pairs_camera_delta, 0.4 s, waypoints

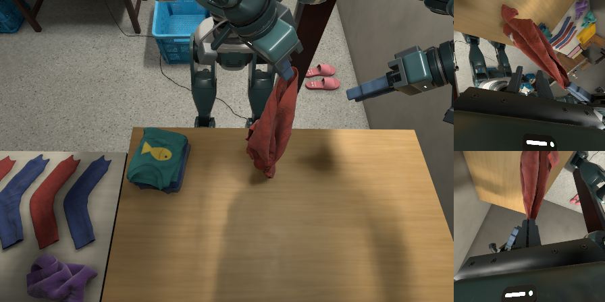R 104 -143 477, 50 33 80, -49 -66 57, 2. L 259 -112 528, -68 19 71, -71 4 -70, 28. Base. Camera 859, 2 -43 -90

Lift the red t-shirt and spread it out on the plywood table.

R: position x=-15 y=-4 z=-12 rotation rx=-10.1 ry=-9.5 rz=-7.4 grip=-2 | L: position x=+19 y=+8 z=+15 rotation rx=+10.2 ry=-6.7 rz=-5.9 grip=+5 | base forward=+0 left=+0 turn_left=+0.0
